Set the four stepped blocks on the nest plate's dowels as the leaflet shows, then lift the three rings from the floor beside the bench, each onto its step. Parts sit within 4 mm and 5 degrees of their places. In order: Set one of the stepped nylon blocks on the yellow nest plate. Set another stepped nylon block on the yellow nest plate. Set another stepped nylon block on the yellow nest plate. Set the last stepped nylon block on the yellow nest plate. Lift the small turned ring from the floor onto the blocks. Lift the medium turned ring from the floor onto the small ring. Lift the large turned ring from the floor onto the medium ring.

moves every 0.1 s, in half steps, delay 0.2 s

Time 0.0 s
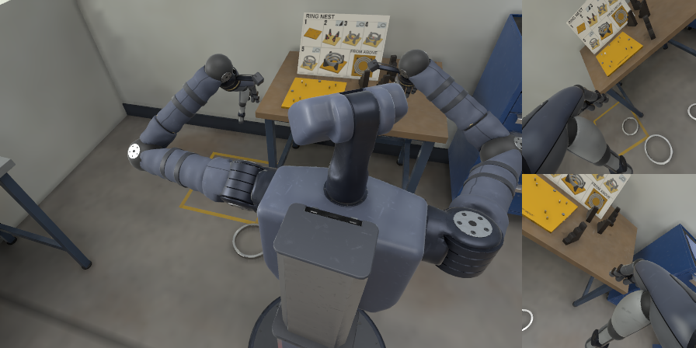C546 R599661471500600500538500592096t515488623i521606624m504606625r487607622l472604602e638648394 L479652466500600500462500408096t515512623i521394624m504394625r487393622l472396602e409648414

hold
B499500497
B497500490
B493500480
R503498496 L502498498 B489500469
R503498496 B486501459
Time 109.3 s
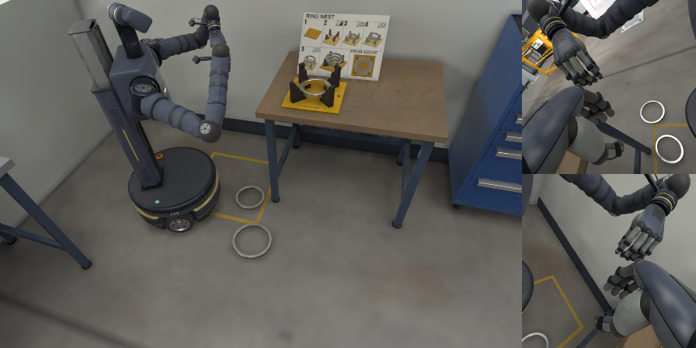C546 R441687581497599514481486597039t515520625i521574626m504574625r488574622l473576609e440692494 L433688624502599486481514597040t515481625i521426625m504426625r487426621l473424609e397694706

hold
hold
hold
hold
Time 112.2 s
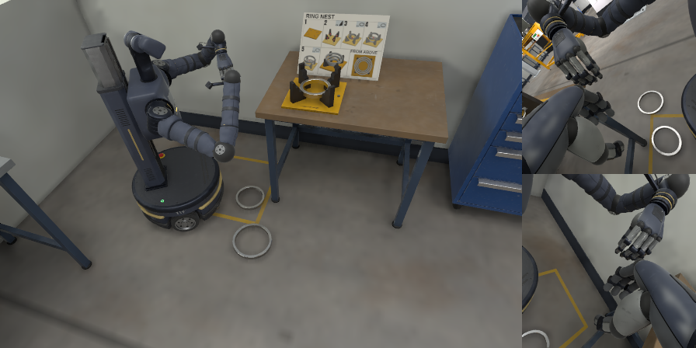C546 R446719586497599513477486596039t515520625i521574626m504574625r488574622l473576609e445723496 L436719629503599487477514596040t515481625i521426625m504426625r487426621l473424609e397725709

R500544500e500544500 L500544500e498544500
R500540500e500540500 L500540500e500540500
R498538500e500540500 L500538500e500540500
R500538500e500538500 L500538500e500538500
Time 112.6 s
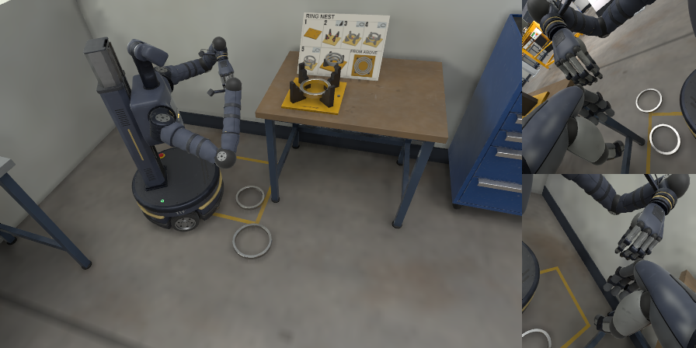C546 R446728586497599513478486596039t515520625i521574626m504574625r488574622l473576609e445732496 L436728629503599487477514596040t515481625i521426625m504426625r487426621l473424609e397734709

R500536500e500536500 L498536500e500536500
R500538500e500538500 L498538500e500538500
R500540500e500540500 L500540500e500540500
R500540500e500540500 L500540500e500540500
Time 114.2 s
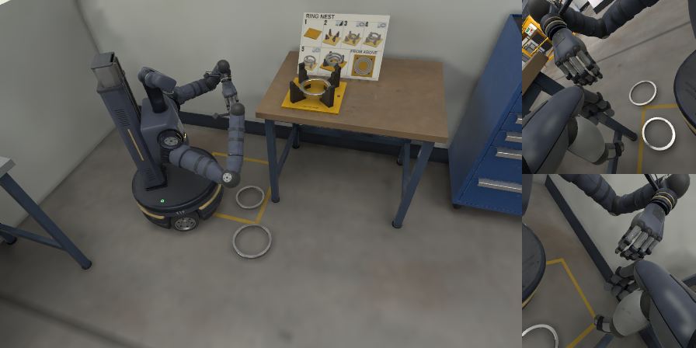C546 R446760586497599513477486596039t515520625i521574626m504574625r488574622l473576609e446764497 L436760629503599487477514596040t515481625i521426625m504426625r487426621l473424609e398767709

hold
R501518496 L501516496
R503536492 L503536492
R506558489 L504558488
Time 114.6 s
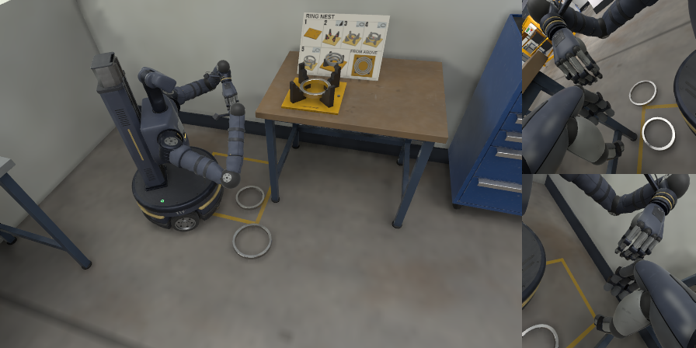C546 R446760586497599513477486596039t515520625i521574626m504574625r488574622l473576609e446765496 L436760629503599487477514596040t515481625i521426625m504426625r487426621l473424609e398767709

R508574485 L504572484
R509586483500498500500 L507586483
R509594481 L509594481
R509598481 L509598481500498500500
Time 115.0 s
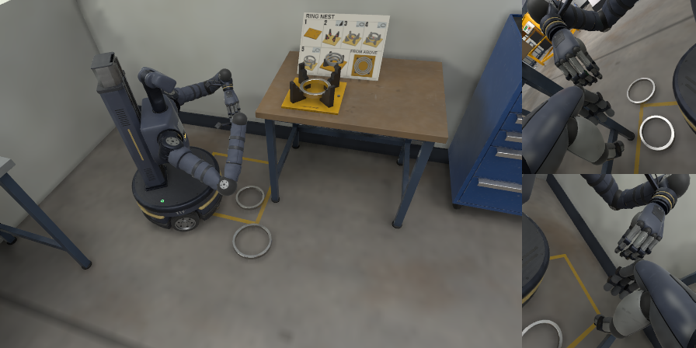C546 R448774583497599513477486596039t515520625i521574626m504574625r488574622l473576609e441771492 L437774626503599487477514596040t515481625i521426625m504426625r487426621l473424609e395774709

R509598481 L507598479
R509598481 L507596481
R509598479 L509596481
R509596479500498500500 L509596481
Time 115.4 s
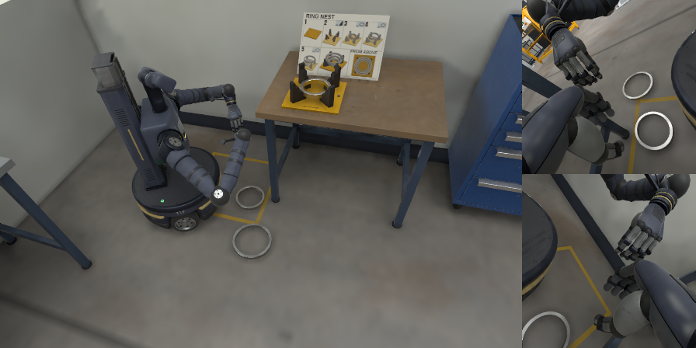C546 R450795579496599513477486596039t515520625i521574626m504574625r488574622l473576609e432780485 L439795622503599487476514596040t515481625i521426625m504426625r487426621l473424609e390784707

R511596479 L507598479
R511598481 L507598479500498498500
R509598481e475520490 L507596481
R509596481e477518490 L507596481
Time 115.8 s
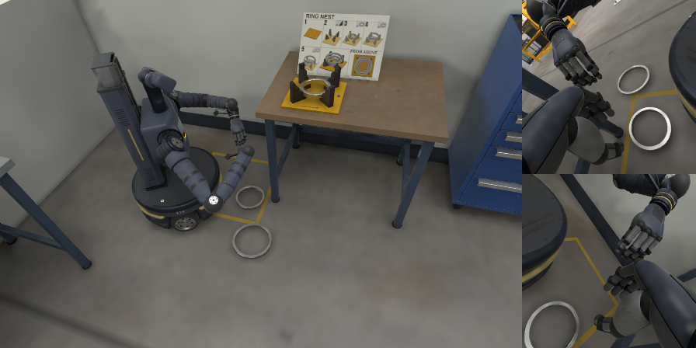C546 R452817575496599513476486596039t515520625i521574626m504574625r488574622l473576609e424786480 L441817617503599487476514596040t515481625i521426625m504426625r487426621l473424609e386794704

R509596481500498498500 L509596479498498500500
R509598481 L509596481
R509598481 L507596481
R509598481 L507598481
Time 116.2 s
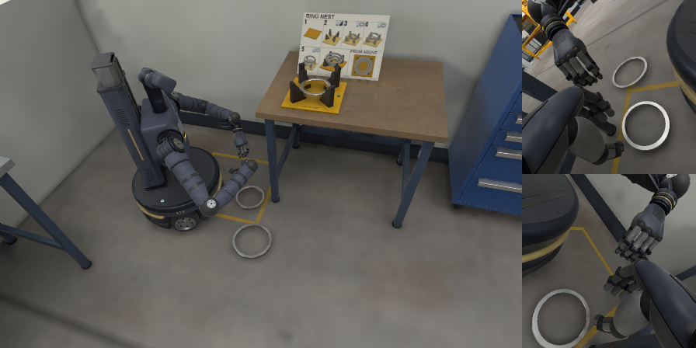C546 R454838571496599513475486596039t515520625i521574626m504574625r488574622l473576609e419791479 L443838613503599486475514596040t515481625i521426625m504426625r487426621l473424609e382803699

R509598481 L507598481
R509598483 L507596483
R508596485 L506596485
R508596487500498500500 L506598487
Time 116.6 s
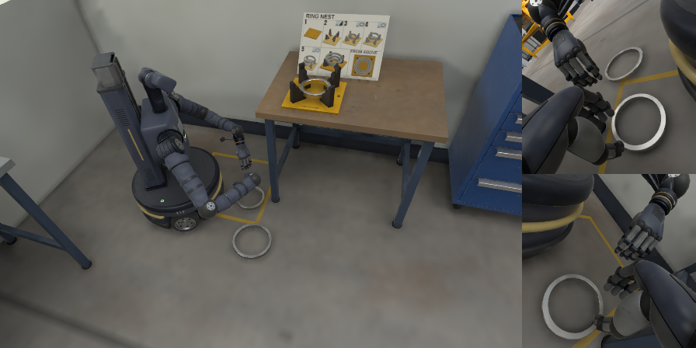C546 R456860566496599514475486596039t515520625i521574626m504574625r488574622l473576609e415798481 L445860609503599486475514596040t515481625i521426625m504426625r487426621l473424609e380811692

R506596489 L504596488
R503588492 L503588492500498498500
R501576496 L501576496
R500556498e502516525 L500556498
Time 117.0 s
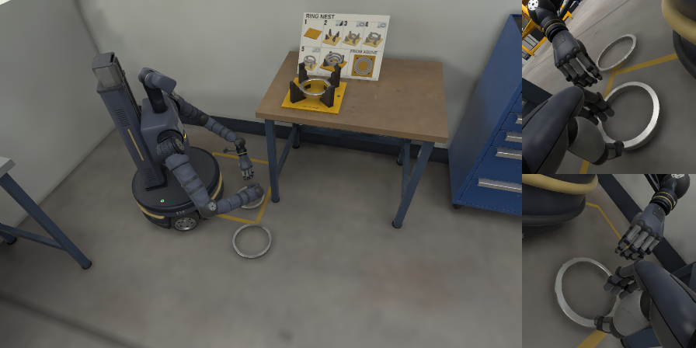C546 R458881564496599514474486595039t515520625i521574626m504574625r488574622l473576609e413806488 L446881606503599486475514596040t515481625i521426625m504426625r487426621l473424609e380817683

R500538498 L500538500
R502518500 L500518500
hold
hold
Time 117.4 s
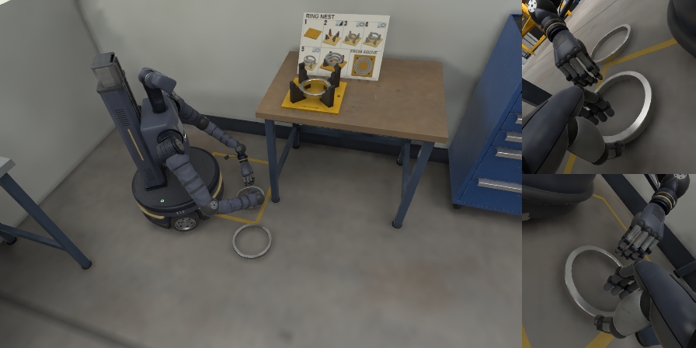C546 R458892563496599514474486595039t515520625i521574626m504574625r488574622l473576609e413811494 L446892606504599486474514596040t515481625i521426625m504426625r487426621l473424609e379820677

hold
hold
hold
L502500500
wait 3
R500516498 L500516500
R501532496 L500532498
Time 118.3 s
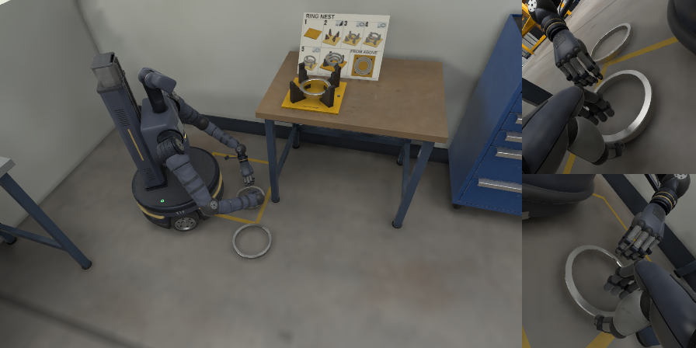C546 R458892563496599514474486595039t515520625i521574626m504574625r488574622l473576609e413811495 L446892606504599486474514596040t515481625i521426625m504426625r487426621l473424609e379820677

R500538498 L498538498500500502500
R500534500 L500534500
R500530500 L500530500
R500526500 L498526500
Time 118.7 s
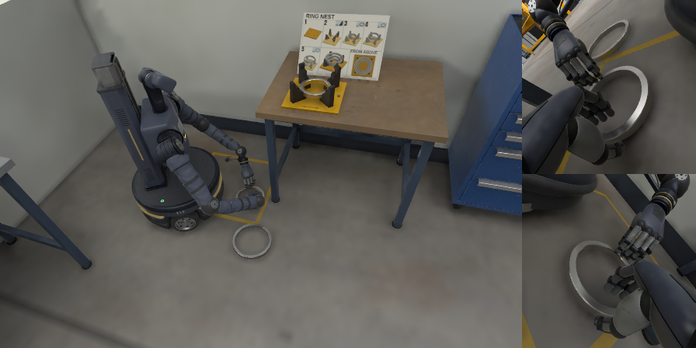C546 R458898563496599514474486595039t515520625i521574626m504574625r488574622l473576609e413813498 L446898606503599486474514596040t515481625i521426625m504426625r487426621l473424609e380821674

R500514500 L498514498
R500504500 L500504500
hold
hold
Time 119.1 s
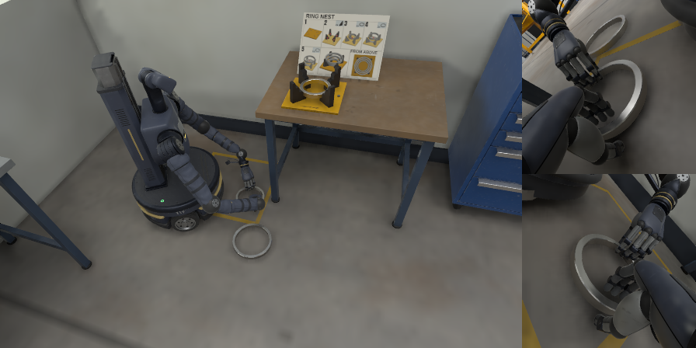C546 R458903563496599514474486595039t515520625i521574626m504574625r488574622l473576609e413815502 L446903606503599486474514595040t515481625i521426625m504426625r487426621l473424609e380822670

R500500500t500505500i500495500m500496501r500495500l500495500 L500502500t500495500i500504500m500504500r500504500l500504500
R500502500t500506500i500494500r500494500 Lt500494500i500505500m500505500r500505500
R500504500t500506500i500494500m500495500r500494500l500495500 L500502500m500505500r500505500l500505500
Rt500506500i500494500m500494500r500494500l500495500 L500504500t500495500i500505500m500505500r500505500l500505500
R502502500t500505500i500494500m500494500r500494500l500495500 Lt500495500i500505500m500505500r500505500l500505500
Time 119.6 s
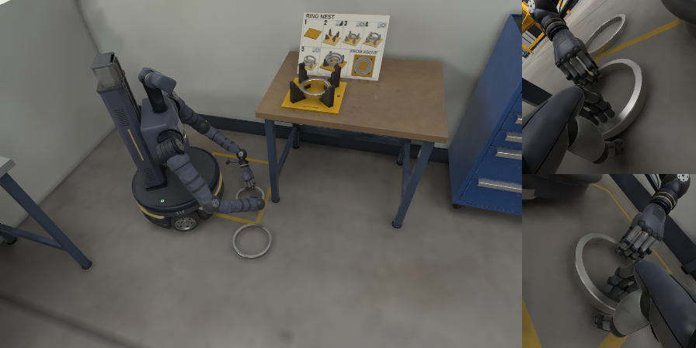C546 R458903563496599513474486596032t515523625i521570626m504571626r488570622l473572609e413815502 L446903606503599486474514596033t515477625i521429625m504429625r487429621l473427609e380822670

R500504500t500505500i500494500m500494500r500494500l500495500 L500502500t500495500i500505500m500505500r500502500l500505500
R500504500t500505500i500494500m500494500r500499499l500495500 L500504500t500495500i500505500m500505500r500499500l500505500
Rt500506500i500494500m500494500r500500499l500495500 L500504502t500495500i500505500m500505500l500505500
Rt500507500i500494500m500494500l500496500 Lt499495500i500505500m500505500l500505500
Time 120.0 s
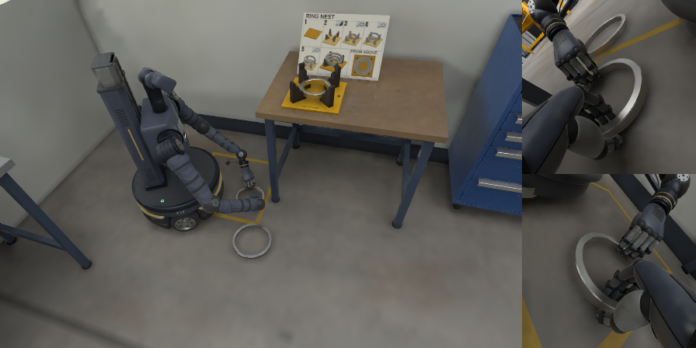C546 R458904563496599514474486595020t515529625i521563626m504564626r488565622l473567609e413815502 L446904606503599486474514596021t515471625i521435625m504435625r487433622l472432609e380823669

Rt499508499i500499499m500499499l500496500 Lt499494500i500501500m500500499l500505500
Rt500504499i500497499m500498499l500493500 Lt500494499m500500499l500506500
Rt501517494i499490496m500494497r500498499l500493500 Lt500498499i500502499m500502499
Rt503529488i499482494m500490496r500496499 Lt501486495i499509497m500507498r500502499
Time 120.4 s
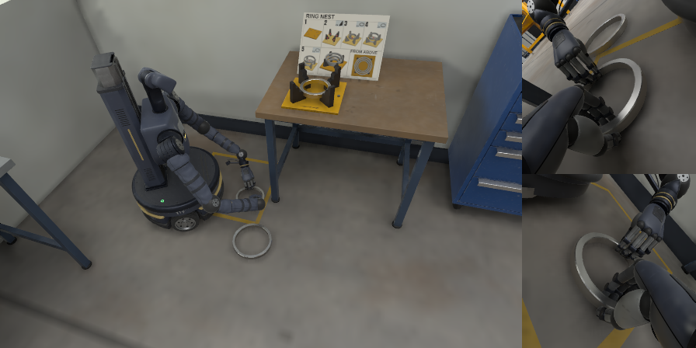C546 R458904563496599513474486595012t516532626i521559626m504560626r487566622l473561609e413815503 L446904605503599486474514596013t515467625i521439626m504438626r487431622l472438609e380823669

R500506498500502500500t504538481i499479491m501488495r500495499 Lt503473488i499516494m500511496r501504499
Rm501489495 Lt504465482i499520492m500512495r501505499
R498504498i496480491
R498502498r501495499 L500500502t504467483i498519492e506494503
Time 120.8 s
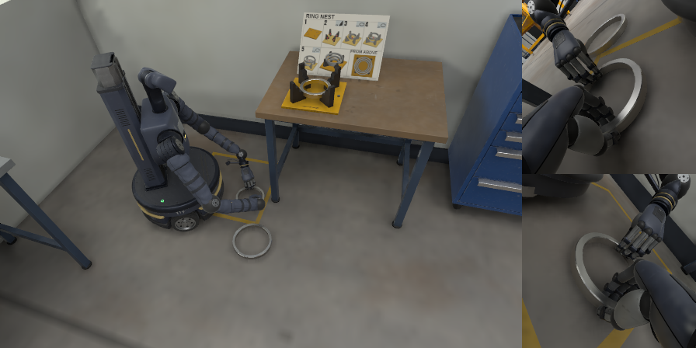C546 R458904563497599514474486595009t516533625i524557626m504559625r487565621l473556609e413816502 L446904605504599486474514596010t515464624i521440625m504439625r487432621l472441610e380823669

R496496497i490480490e502490500 L498494502e506488503
R498486498e502482500 L498486502m501512495e504482501
R500476498i491478489l500499500e502476500 L502474502e502476500
R502464498e502468498 L504464503e502468502
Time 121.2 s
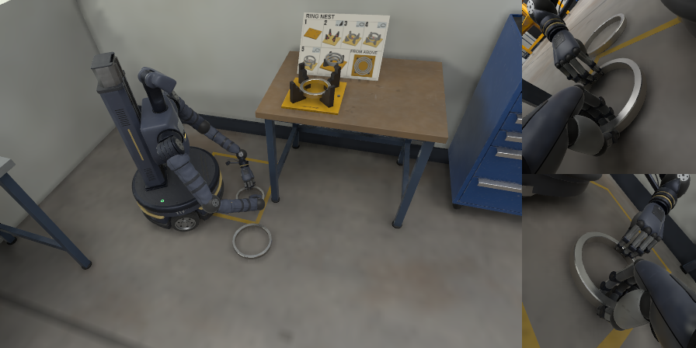C546 R458904563497599514474486596009t516533625i528557626m504558625r488564622l473555609e413815502 L446904606504599486475514596009t515463624i522440625m503439625r488433621l472442610e381822670

R502458498e500462498 L504458501e502462502
R502452498e501458496 L502452500e500458502
R502444498t507536482i497478490r500494498e500454490 L502444500e499456508
R502438498e498452486 L502440500e498456512
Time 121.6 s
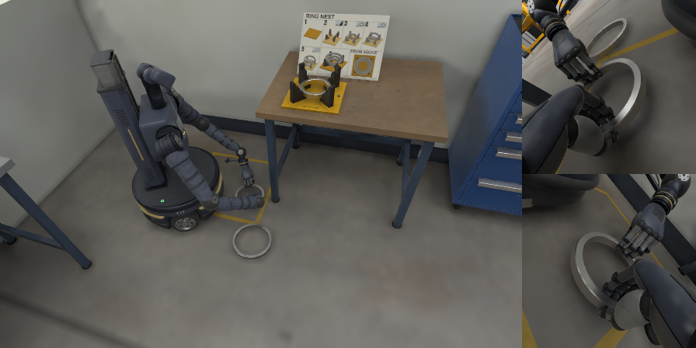C546 R458898563496599513474486596009t514534624i523558626m504559626r488564622l473554609e413809503 L446898606503599486474514596009t515463624i521440625m504439626r488433621l472443609e381815670

R502444498e500454490 L502446500e499456508
R502452498e501456496 L500452500e499458504
R502456500e500458498 L500456500e500458502
R502454500e498458498 L500456502e500458502
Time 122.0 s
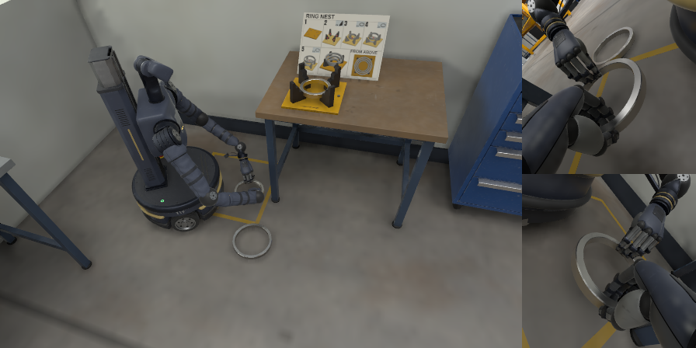C546 R458887563496599513474486596009t514534624i519558626m504559626r488564622l473554609e413799501 L446887606503599486474514596009t515463624i521440625m504439626r488433621l472443609e381806671

R502454500e498458498 L500454502e500458502
R500454498e499458496 L500454500e500458502
R500454498e499458496 L500454500t505468484r500504499e499458504
R500454498t509536482i501479491l499500500e499458496 L500456500e500458502
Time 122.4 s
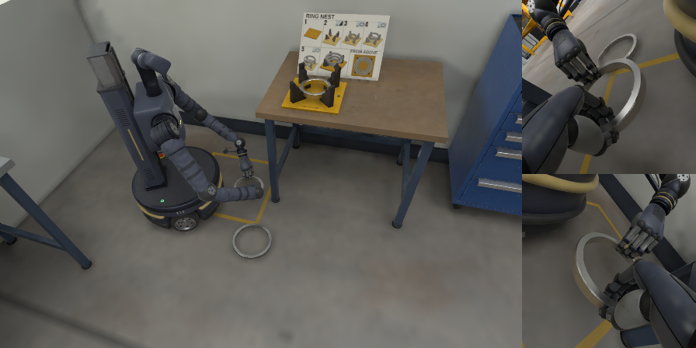C546 R458878563496599513474486596009t514534624i519558626m504559626r488564622l473554609e413790501 L446877606503599486474514596008t515463624i521440625m504439626r488433621l472443609e381797671

R502454500e501458496 L500454502e500458502
R502454500e500458498 L500454502e498460502
R502456498e500458498 L500456500e500460502
R500458498e498460498 L500458500e500460502
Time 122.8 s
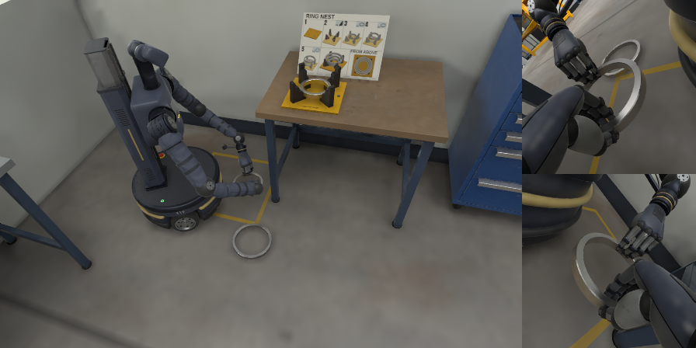C546 R458870563496599513474486595009t514534624i517558626m504559626r488564622l472553609e413781501 L446870606503599486474514596009t515463624i521440625m504439626r488434621l472443609e381788671

R500456498e498460498 L500458502e500460502
R500452500e499458496 L500452502e499458504
R500452500e499456496 L500452500e499458504
R502454498e501458496 L500454500e500458502
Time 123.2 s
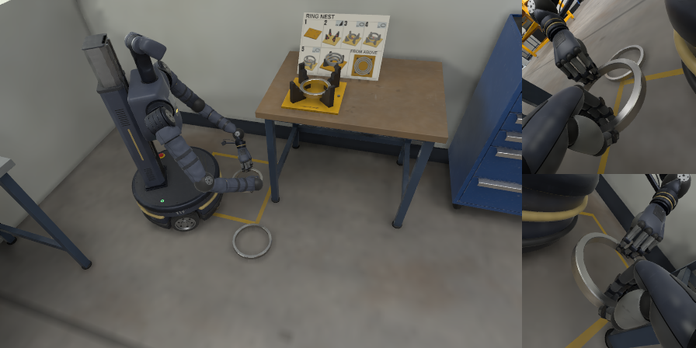C546 R458861563496599514474486595009t514534624i517558625m504559626r488564622l472553609e413772501 L446861606503599486474514596009t515463624i521440625m504439626r488434621l472443609e381779671

R502456498e500458498 L500458500e500460502
R500456500e498460498 L500458502e498460502
R500454500e499458496 L500454502e497458504
R500454500e499458496 L500452502e499458504
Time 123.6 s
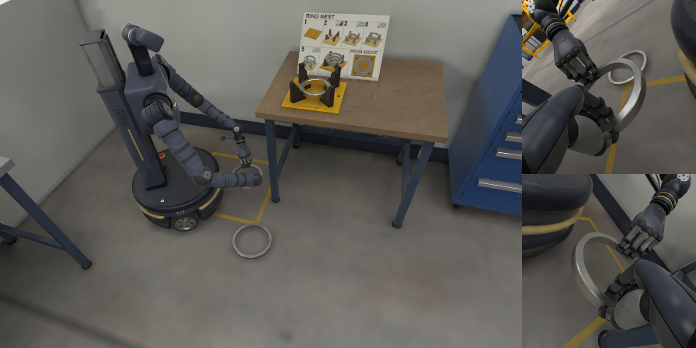C546 R458851563496599513474486595009t514534624i517558625m504559626r488564622l472554609e413763501 L446851606503599486474514596009t515463624i521440625m504439626r488434621l472443609e381770671

R502454498e499458496 L500454500e500458502
R500454498e499458496 L500454500e499458504
R500454498e499458496 L500456500e500458502
R500454500e499458496 L500454502e497458504
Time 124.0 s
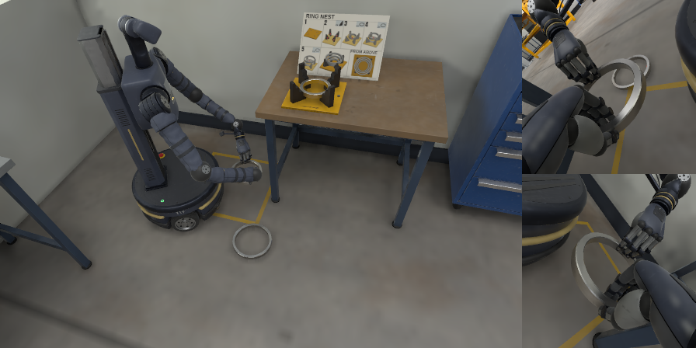C546 R458842563496599513474486595009t514534624i517558625m504559626r488564622l472554609e413754501 L446842606503599486474514596009t515463624i521440625m504439626r488434621l472443609e381761671

R500456500e498458498 L500456502e498460502
R500456500e498458498 L498456502e498460502
R500452498e499456496 L498452500e499458504
R500452498i503478490r500494498l501500500e499456496 L500452500e499456504
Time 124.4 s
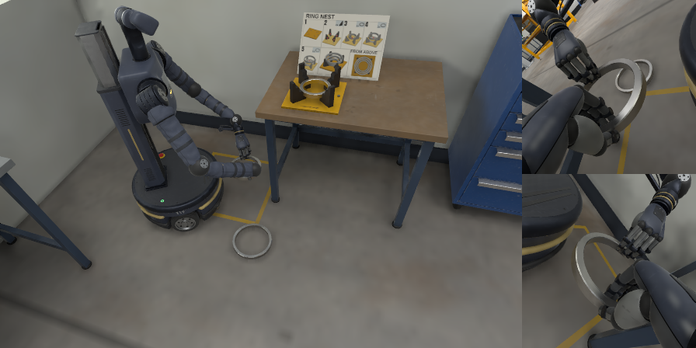C546 R458834563496599513474486595009t514534624i517558625m504559626r488564622l472554609e413745501 L446834606503599486474514596009t515463624i521440625m504439626r488433621l472443609e381752671

R502452500e499456496 L500454502e500458502
R500454500e499458496 L500454502e499458504
R500454498i499479491e499458496 L500454502t506469485r499505499e499458504
R500454498e499458496 L500454500e500458502
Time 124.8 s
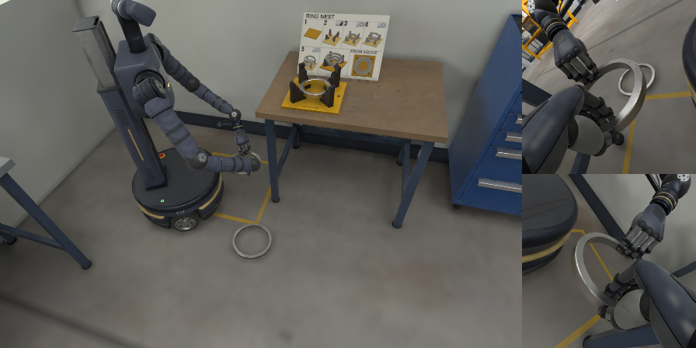C546 R458824563496599513474486595009t515534625i520558626m504559626r488564622l472554609e413736501 L446824606503599486474514596009t515463624i521440625m504439626r488433621l472443609e381743671

R500456498i496481492e500458498 L500456502e500458502
R498454498i490484493e499458496 L502454502e499458504
R498456498t504537482i492482492e499458496 L502456502e500460502
R500460498i498480491e500460500 L500460502e498460500
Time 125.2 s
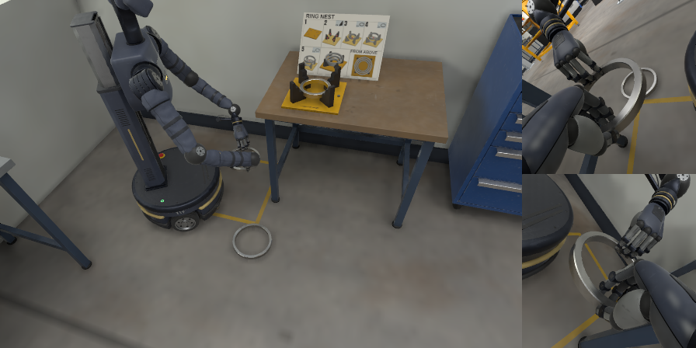C546 R458815563496599514474486596009t518533625i528557626m504559626r488564622l473554609e413727501 L446815605503599486475514596009t515463624i521440625m504439626r487433622l472443609e381734671

R500466500e501462506 L498466502e499462496
R500472498e499470504 L500472502e498468498
R500480498e500482502 L500480502e500482498
R498488498e500492500 L500488502e500492502
